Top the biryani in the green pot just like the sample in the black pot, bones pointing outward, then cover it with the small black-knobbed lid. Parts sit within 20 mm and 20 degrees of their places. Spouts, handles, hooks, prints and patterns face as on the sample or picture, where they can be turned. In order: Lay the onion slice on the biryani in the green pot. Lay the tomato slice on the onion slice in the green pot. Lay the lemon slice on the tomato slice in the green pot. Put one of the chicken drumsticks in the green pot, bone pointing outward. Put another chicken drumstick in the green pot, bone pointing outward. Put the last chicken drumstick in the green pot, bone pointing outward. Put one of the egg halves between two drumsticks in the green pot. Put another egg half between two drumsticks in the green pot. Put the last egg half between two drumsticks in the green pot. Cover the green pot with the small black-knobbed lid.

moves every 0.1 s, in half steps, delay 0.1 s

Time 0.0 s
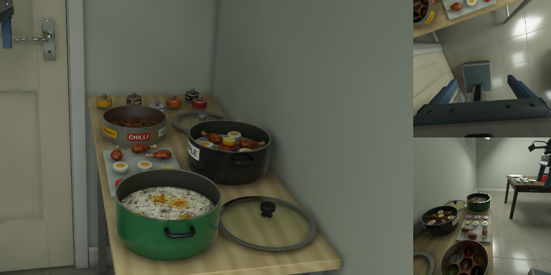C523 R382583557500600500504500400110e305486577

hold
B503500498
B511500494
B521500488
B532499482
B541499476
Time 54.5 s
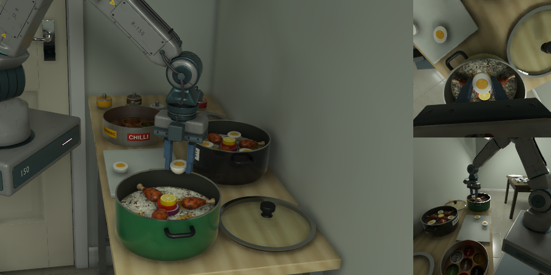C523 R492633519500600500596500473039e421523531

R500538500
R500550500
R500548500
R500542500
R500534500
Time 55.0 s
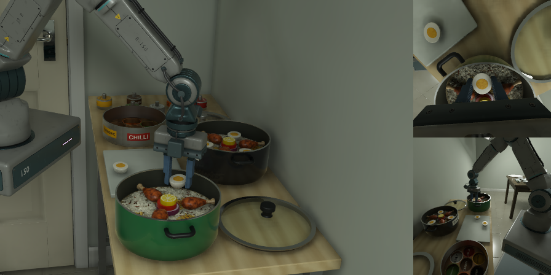C523 R492644519500600500596500473039e426526529

R500524500
R500514500500500500512
R500508500
hold
hold
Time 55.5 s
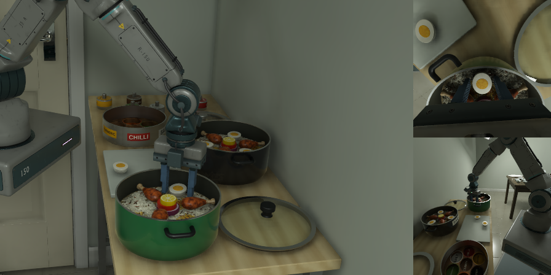C523 R492649519500600500596500473051e428529527

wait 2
R500472503
R498444507500502500500
R487422522502510499500
R475418541502520499500
R463432562500528500500
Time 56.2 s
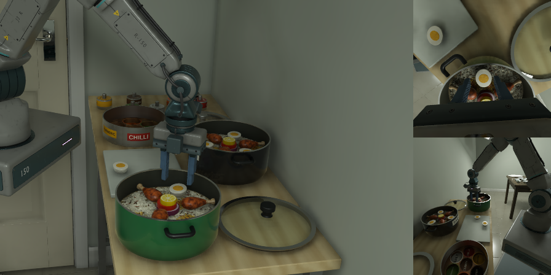C523 R491638521500600500595500470051e423524531

R455456577500534503500
R449486587501536502500
R448512588500536500500
R453540581500538500500
R460560571501536502500
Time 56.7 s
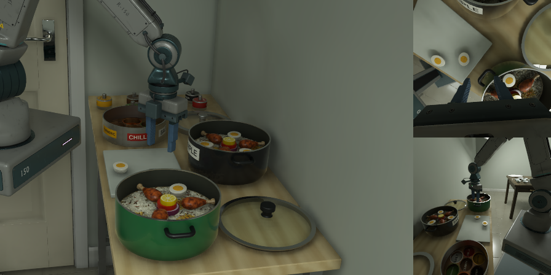C523 R479629541501600500582499442051e412513546

R469580552501532502500
R480590534500528500500
R491584519500518500500
R496564508500508500500
R498534501
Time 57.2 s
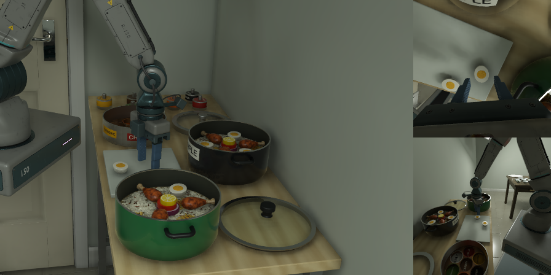C523 R472650554500600500563500422051e423518550

R499510498
R500500500500500500500
hold
R500502500500500500497
R500516497500502500496
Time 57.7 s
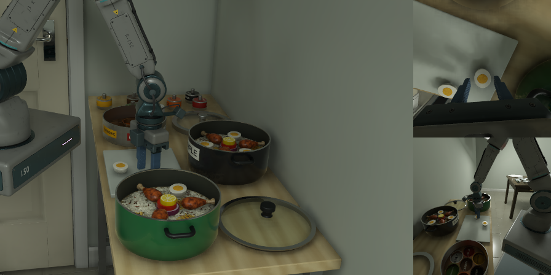C523 R471654555500600500562500422051e426520550

R500530497
R500528500500502500497
R500518500
R500508500
hold
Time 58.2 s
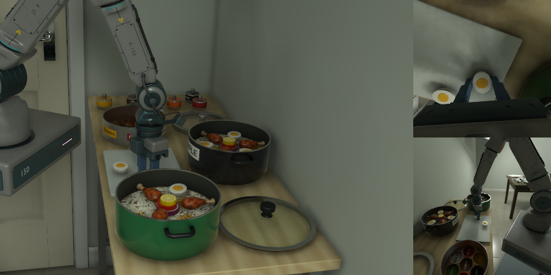C523 R471660554500600500561500421044e431523549

hold
R500500500500498500497
hold
R500500500500500500497
hold
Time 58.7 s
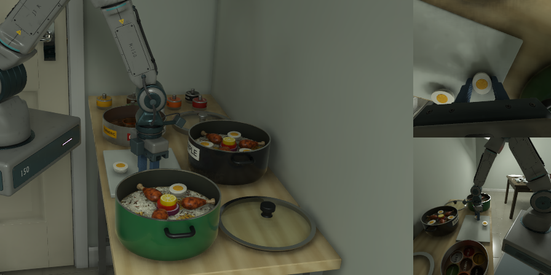C523 R471660554500600500561500421041e431523549

hold
hold
R500476500
R499450498
R499426491500504500500
R499412481500508500500
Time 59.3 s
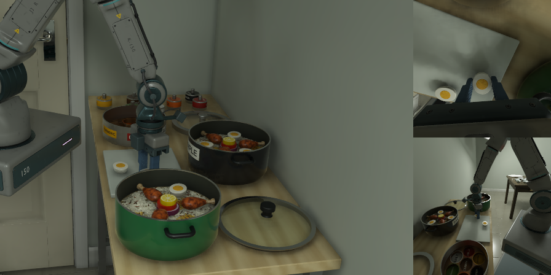C523 R471655554500600500561500421039e427520550

R498410464500514500500
R498418447501518502500
R500434428501520502500
R499452417500520500500
R499468407500520500500
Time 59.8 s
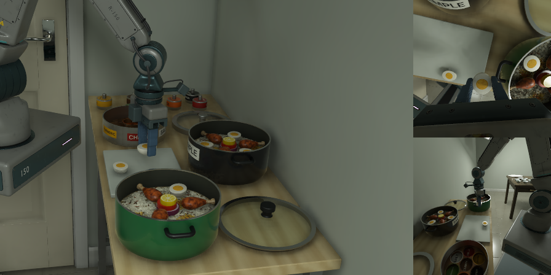C523 R471633543500600500550500414039e410512549

R500482401500522500500
R498496400500522500500
R497504398500520500500
R498510400500518500500
R499516404500516500500
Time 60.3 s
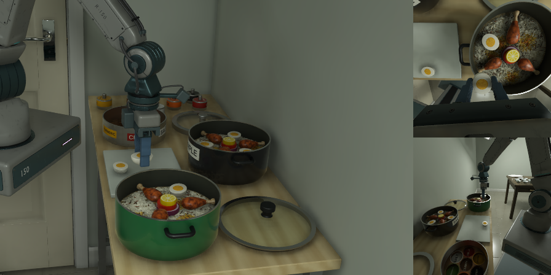C523 R470629516500600501532501405039e409513541

R498518422
R499516444497504500500
R500508470
hold
R500500500
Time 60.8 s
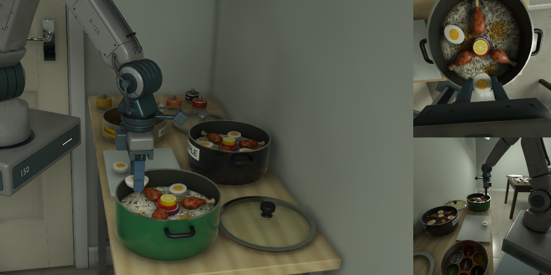C523 R470633498500600500525500403039e412517532

hold
R500504500
R500518500
R498536501
R498546501
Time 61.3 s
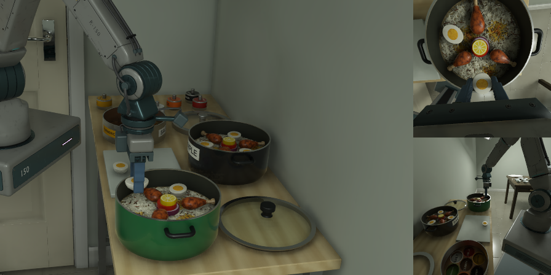C523 R470635498500600500525500403039e413518532

R500548500
R500542500
R500534500
R500524500
R500516500502500499512
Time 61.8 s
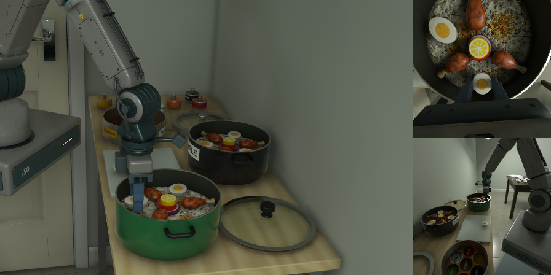C523 R470646498500600500525500403039e418522528

R500508500
hold
hold
hold
hold
R500476503
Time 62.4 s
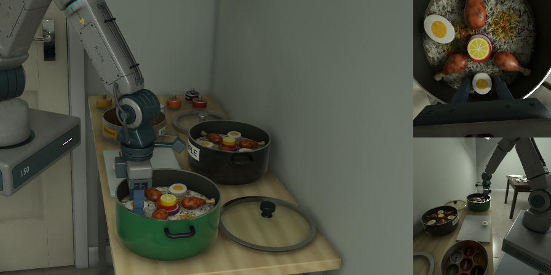C523 R470648498500600501525500403051e419523526

R497450510498502501500
R491432529498512501500
R486430552500524500500
R482446573500540500500
R475468588501552502500
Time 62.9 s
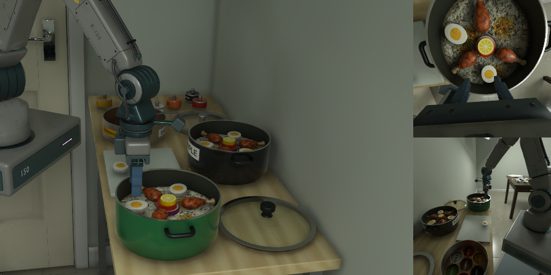C523 R468636504500600500516500401051e412516535

R475488595501558502500
R475502598500560500500
R475512598500560500500
R475518595501560502500
R474526593501562502500
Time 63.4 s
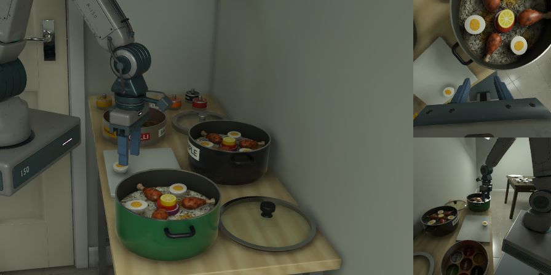C523 R462633529500600500464500407051e405510551

R476532592500562500500
R477538591500562500500
R478544588500560500500
R479552583500552500500
R481558576500542500500
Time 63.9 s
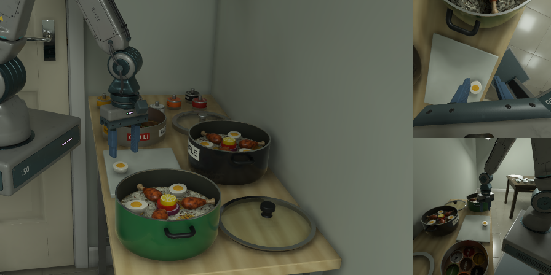C523 R455642554500600500419500441051e407509560

R485554558502528499500
R490546537502514499500
R495526516
hold
R500500500
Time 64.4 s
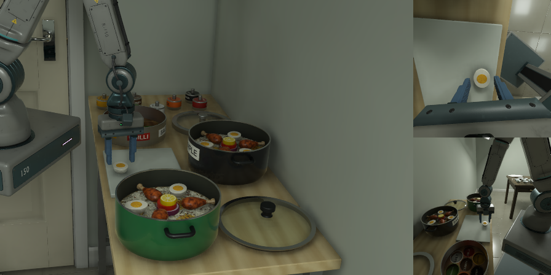C523 R452654568500600500408500461051e418514567

hold
R500502500500500500497
R500516500500498500496
R500530500501496502497
R502528499
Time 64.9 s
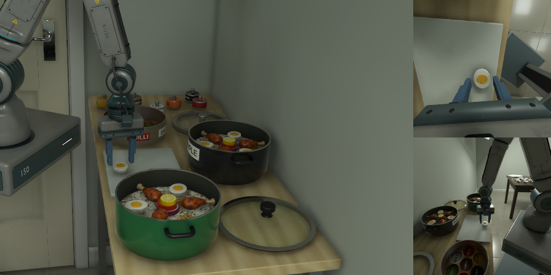C523 R452656568500600500408500460047e420515567

R502520499
hold
R500502500
hold
R499500498500500500497
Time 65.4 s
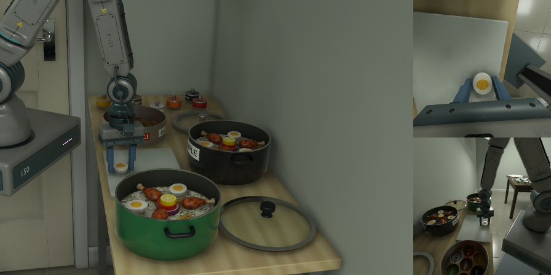C523 R452660568500600501409500459045e425518566

hold
R500500500500500500497
hold
R500500500500500500497
hold
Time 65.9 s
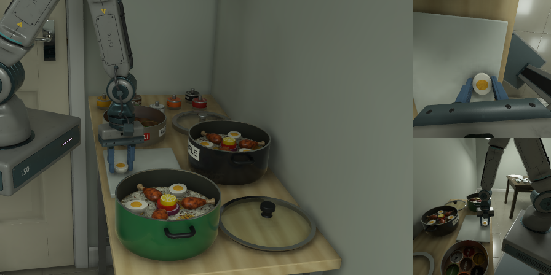C523 R452660568500600501409500459039e425518566

hold
hold
R500476497
R504448492
R514428475499498498500
R527420456500494500500
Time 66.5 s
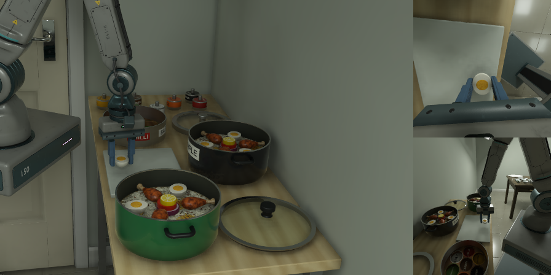C523 R453653566500600500409500459039e420515566

R540426439500492500500
R545440425500490500500
R550452419500488500500
R552460415500486500500
R551466413498486501500
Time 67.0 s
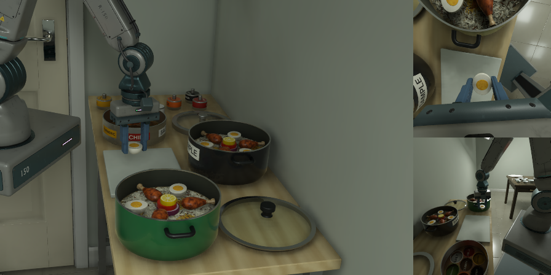C523 R464636548500600501413500451039e408510559

R552470412498488501500
R555476413500488500500
R555480410500486500500
R555484410499486498500
R555488410499486498500
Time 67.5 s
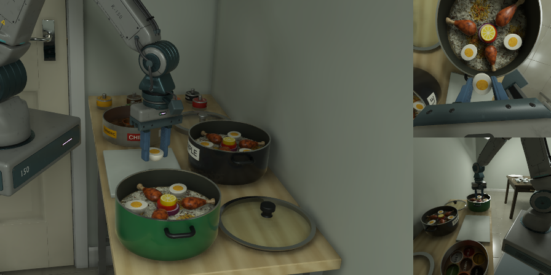C523 R479629523499600500420500440039e415514550

R555492410500488500500
R557498409500488500500
R557506409499488498500e542544442
R552514412499492498500
R542522429499496498500
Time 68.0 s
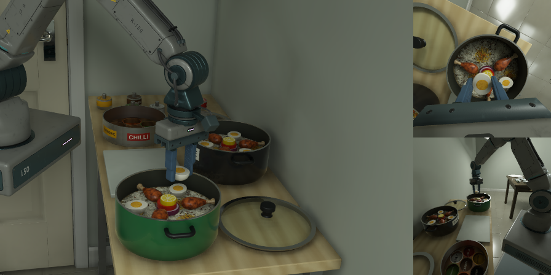C523 R494629499500600500427500431039e427523537

R531528450
R515518477
R504506492
hold
hold
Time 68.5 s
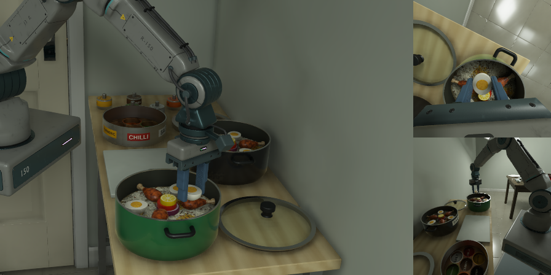C523 R499633489500600500428500430039e433532529

R500518500
R500538500
R501548502
R501548502
R500542500
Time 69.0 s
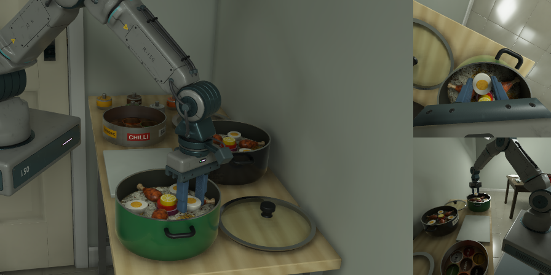C523 R499641490500600500428500430039e435534528

R500534500
R500524500
R500516500502498499512
hold
R499502498500500500500
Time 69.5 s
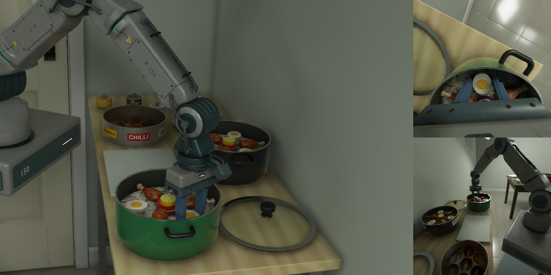C523 R499648490500600500429500430051e438538526

hold
hold
hold
R501474502
R506446505
R523426515
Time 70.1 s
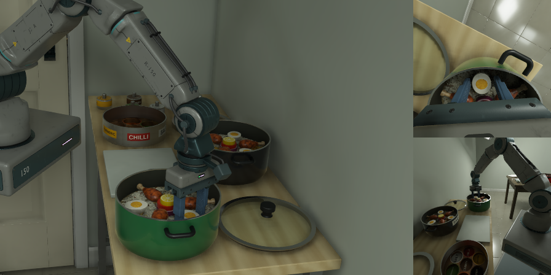C523 R499647489500600500428500430051e437537527

R544426527
R567448540
R581474550
R588498552
R589514551
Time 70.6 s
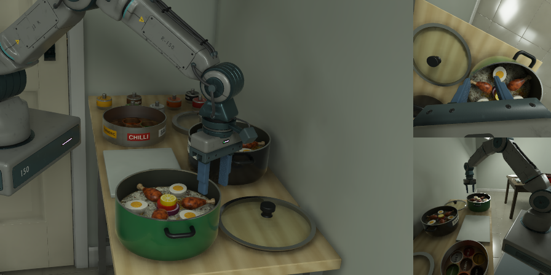C523 R513631498500600500428500430051e440537533

R587528551
R585538549
R579548547
R572554544
R556552533
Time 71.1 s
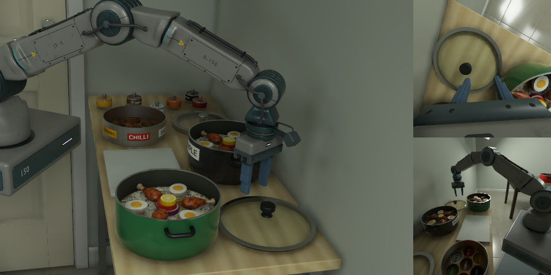C523 R536639511500600500428500430051e456556538

R538546522
R517526510
hold
hold
R500500500
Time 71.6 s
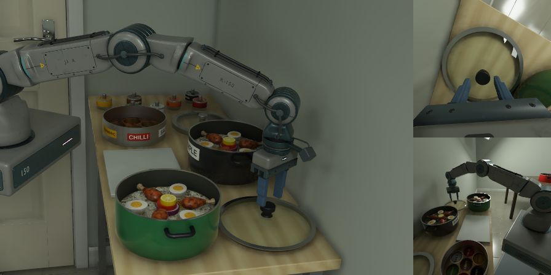C523 R545649517500600500428500430051e463569540

R502504499
R499520498
R498536497
R499534498
R500522500
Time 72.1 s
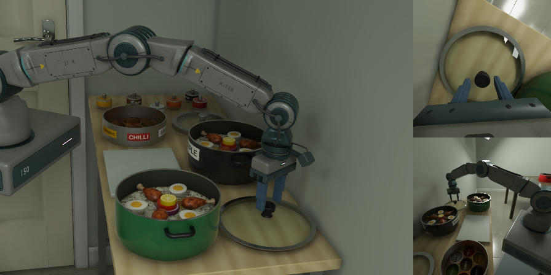C523 R545653516500600500428500430051e463571540

R500512500
hold
hold
R500498500500500500472
hold
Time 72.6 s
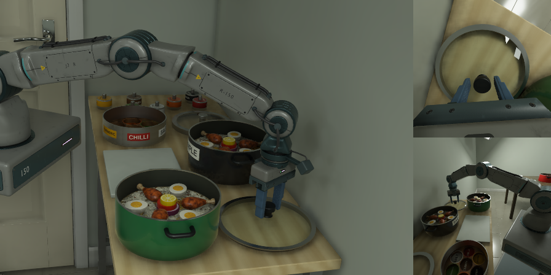C523 R545656516500600500428500430051e464572539

hold
hold
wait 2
R500486500
R500470500
R500446500
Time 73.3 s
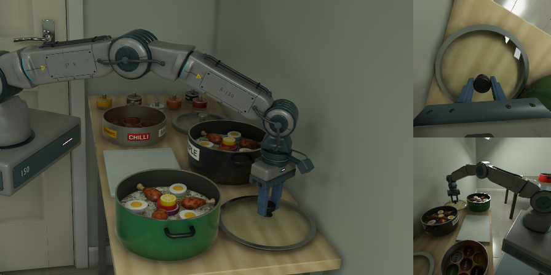C523 R545655516500600500428500430035e464572539

R500430500
R500418500
R500416500
R500418500
R497424500
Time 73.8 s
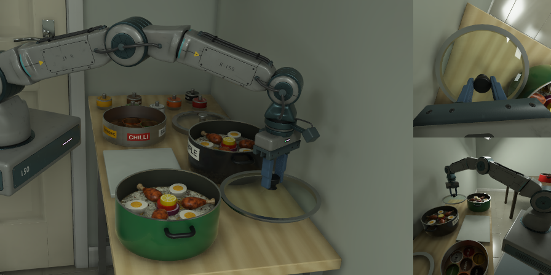C523 R545635516500600500428500430035e461565540

R492432499
R482444496
R464458492
R448466486
R427478482
